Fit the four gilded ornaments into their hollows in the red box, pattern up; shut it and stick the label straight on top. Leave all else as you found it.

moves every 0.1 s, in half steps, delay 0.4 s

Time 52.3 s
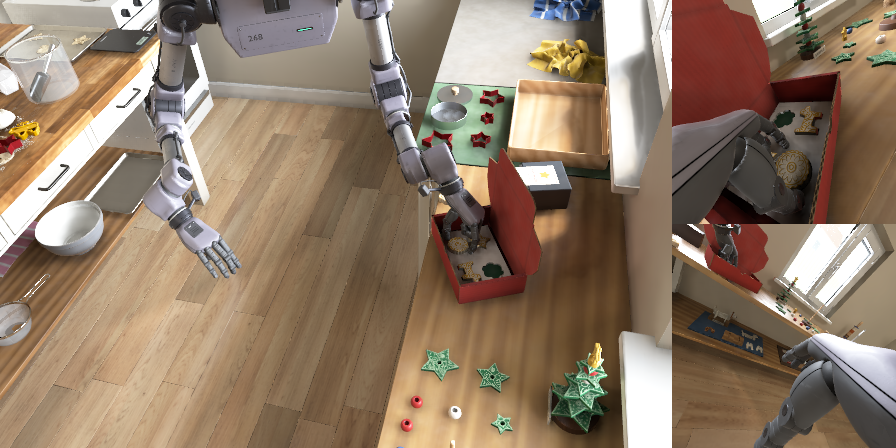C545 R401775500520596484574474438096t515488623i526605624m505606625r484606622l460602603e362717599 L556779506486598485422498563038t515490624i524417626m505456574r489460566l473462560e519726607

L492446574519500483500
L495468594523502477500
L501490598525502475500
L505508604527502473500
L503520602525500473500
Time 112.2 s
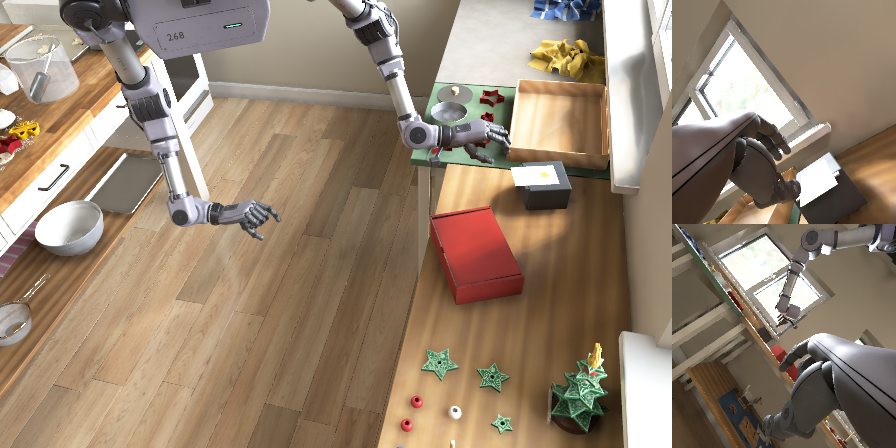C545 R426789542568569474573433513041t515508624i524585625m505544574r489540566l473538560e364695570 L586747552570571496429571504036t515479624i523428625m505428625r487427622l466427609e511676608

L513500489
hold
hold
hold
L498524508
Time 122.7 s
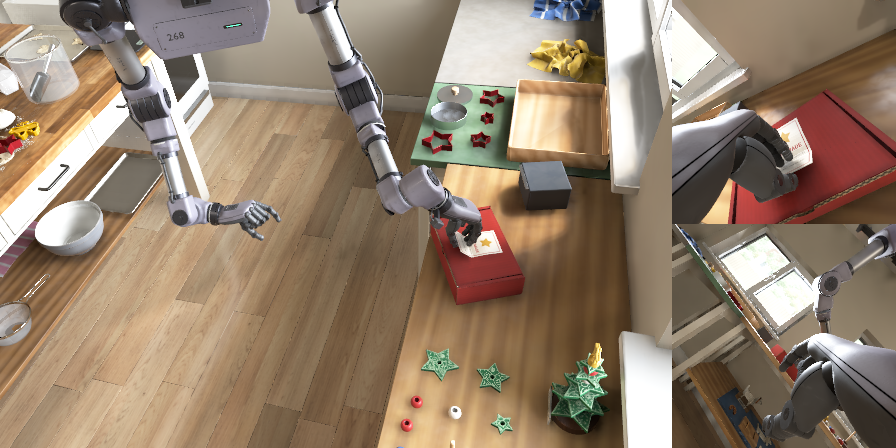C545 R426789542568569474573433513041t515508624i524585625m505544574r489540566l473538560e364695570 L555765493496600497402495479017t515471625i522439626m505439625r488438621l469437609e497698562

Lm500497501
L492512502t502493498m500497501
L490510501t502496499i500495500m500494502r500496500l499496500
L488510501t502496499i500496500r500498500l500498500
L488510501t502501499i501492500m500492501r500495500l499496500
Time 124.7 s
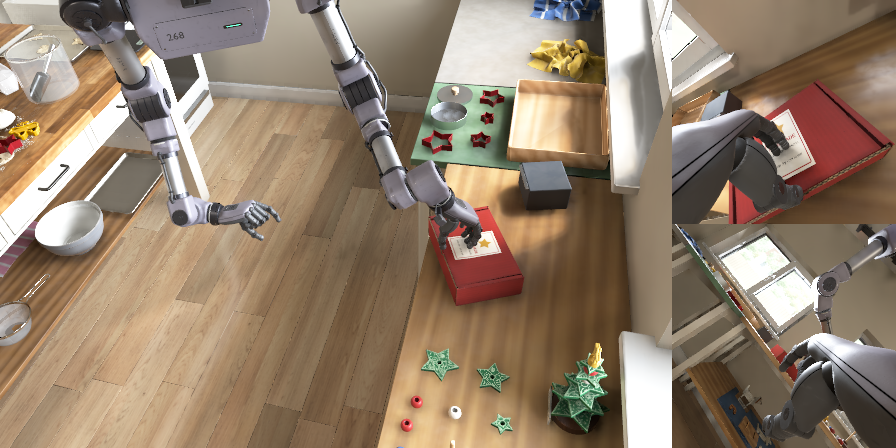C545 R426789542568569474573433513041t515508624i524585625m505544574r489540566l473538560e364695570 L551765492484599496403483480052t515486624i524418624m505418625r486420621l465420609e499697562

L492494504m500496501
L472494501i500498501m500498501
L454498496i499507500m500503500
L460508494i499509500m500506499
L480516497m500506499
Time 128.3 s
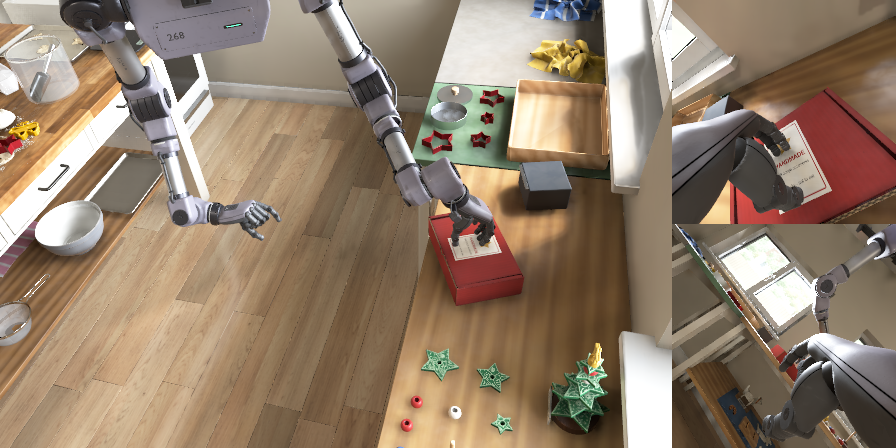C545 R426789542568569474573433513041t515508624i524585625m505544574r489540566l473538560e364695570 L559765494483599496404483480050t515487624i523422625m505420625r486420621l465420609e505695562

L512492503i501492501
L518498503i501493501
L520506501i500498500m500501500
L512512501i500502500m500501500
L504512500
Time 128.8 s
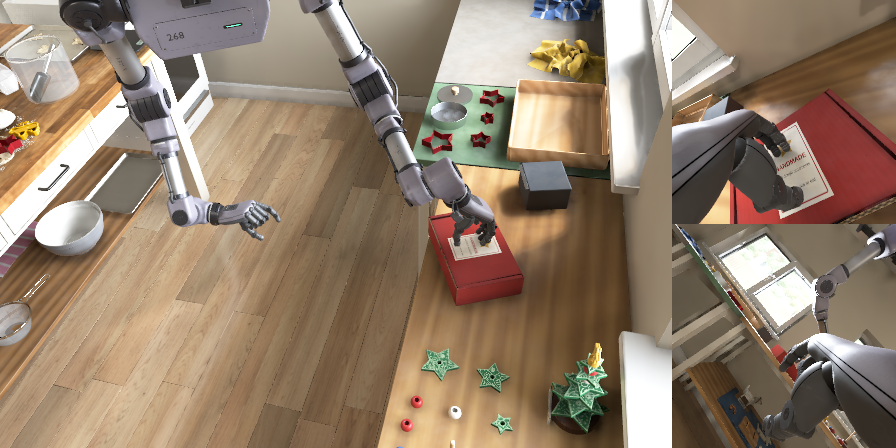C545 R426789541568569474573433513041t515508624i524585625m505544574r489540566l473538560e364695570 L560765494484599496404483480051t515487624i523421625m505420625r486420621l465420609e506695562

L498512502i500496500
L496510502i501494500
L502500502i501493500m500497500
L510492503i501492501m500496501
L518496503i501493501
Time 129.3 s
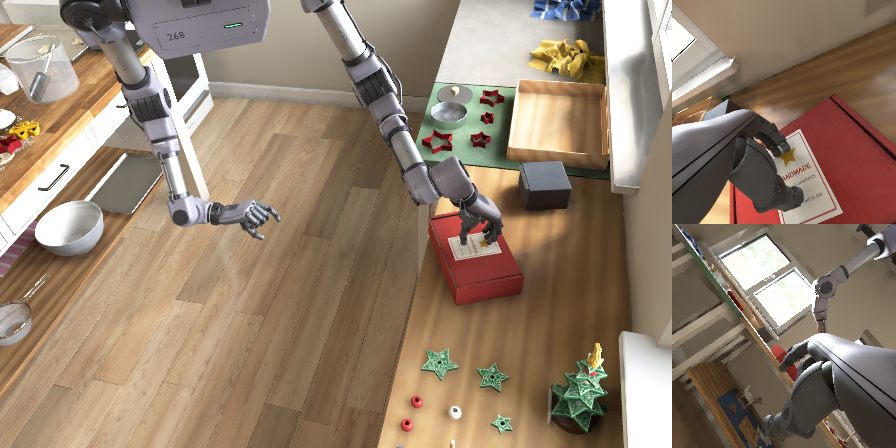C545 R426789542568569474573433513041t515508624i524585625m505544574r489540566l473538560e364695570 L564765494484599496403484480049t515487624i523424625m505422625r486420621l465420609e508694561

L518506503i500499500m500500501
L512512503i500503500m500501500
L504514502i500501500
hold
hold
Li500495501
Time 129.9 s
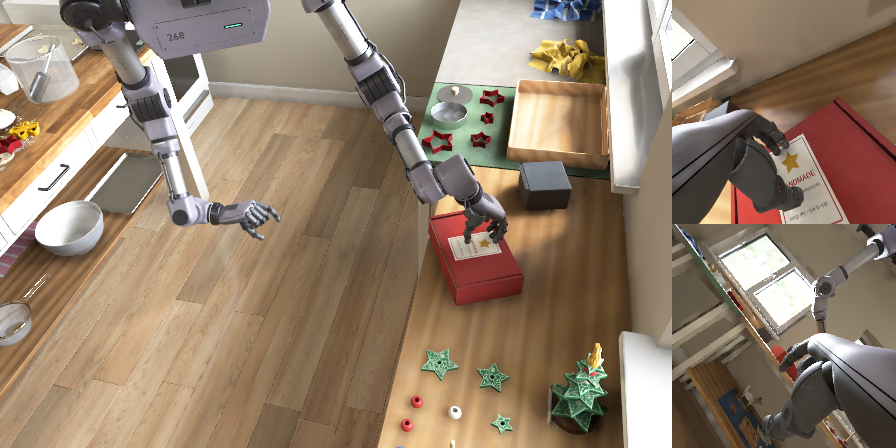C545 R426789542568569474573433513041t515508624i524585625m505544574r489540566l473538560e364695570 L567765495483599496404483480053t515487624i524419625m505419626r486420621l465420609e510693561

Li501494501m500496501
hold
Li501493501
L494506500i501492501m500495501
L492484500
L490456499i501492501
L478432497i500499500m500500499
L458424496i500503499m500502499
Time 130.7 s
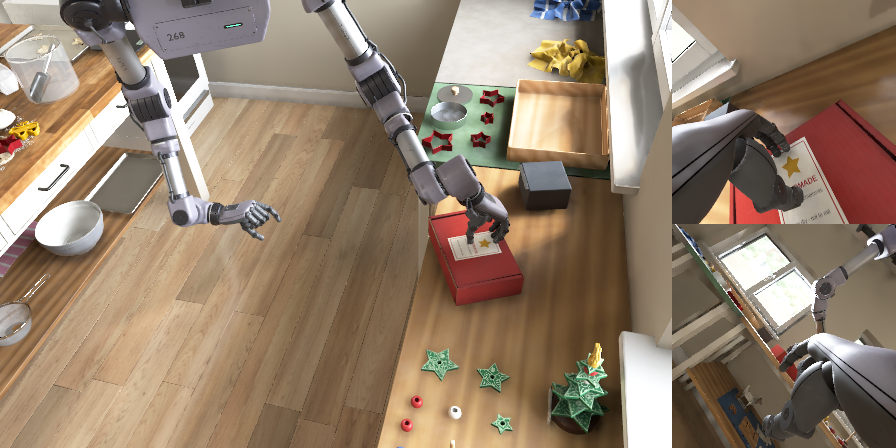C545 R426789542568569474573433513041t515508624i524585625m505544574r489540566l473538560e364695570 L568765495484599496403484480049t515487624i523423625m505421625r486420621l465420609e510693561

L438422493i500504499
L430424492
L440436493i500501500m500501500
L456454494
L476474497
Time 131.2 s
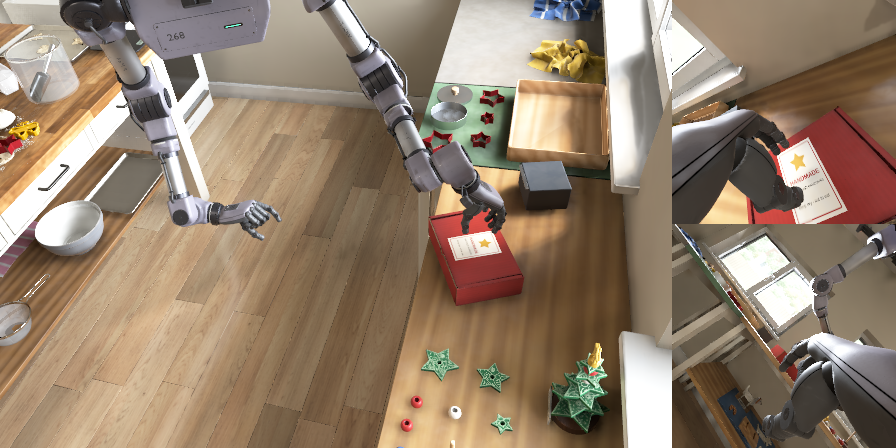C545 R426789542568569474573433513041t515508624i524585625m505544574r489540566l473538560e364695570 L563753494484599496404483480054t515487624i524417626m505418625r486420621l465420609e512692566

hold
hold
hold
hold
hold
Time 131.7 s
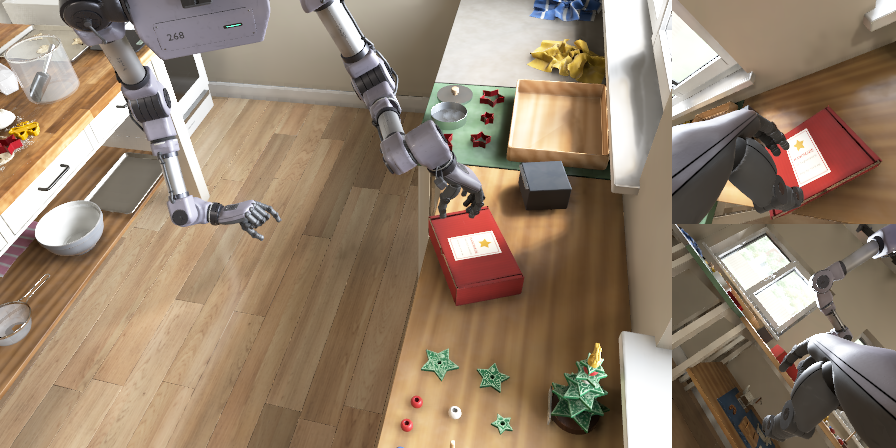C545 R426789542568569474573433513041t515508624i524585625m505544574r489540566l473538560e364695570 L550739493483599496404483480052t515487624i524419625m505419625r486420621l465420609e508693568

hold
hold
hold
hold
hold
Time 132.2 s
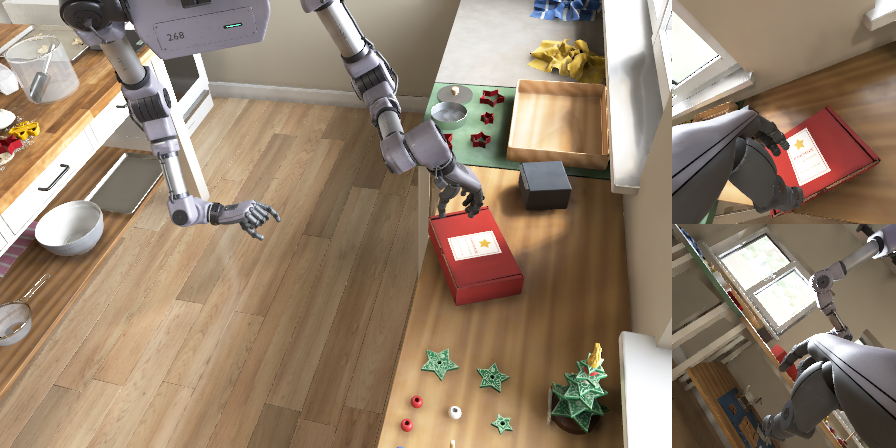C545 R426789542568569474573433513041t515508624i524585625m505544574r489540566l473538560e364695570 L550739493483598496404483480052t515487624i524419625m505419625r486420621l465420609e508693568

hold
hold
hold
hold
hold
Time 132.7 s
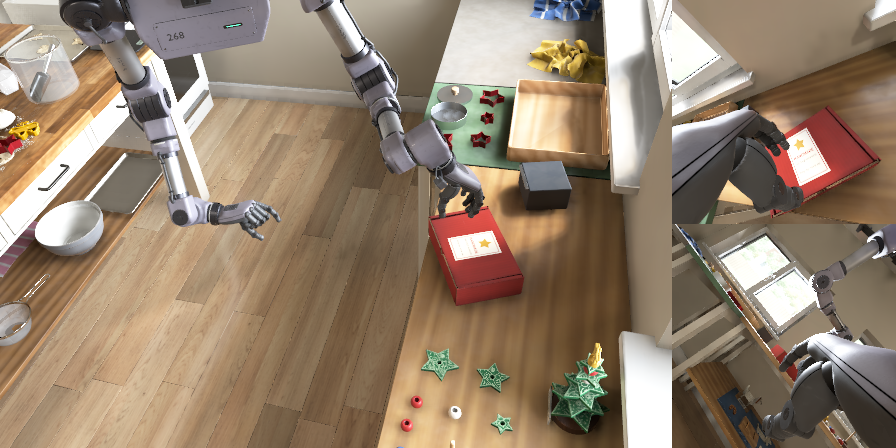C545 R426789542568569474573433513041t515508624i524585625m505544574r489540566l473538560e364695570 L550739493483598496404483480052t515487624i524419625m505419625r486420621l465420609e508693568

done
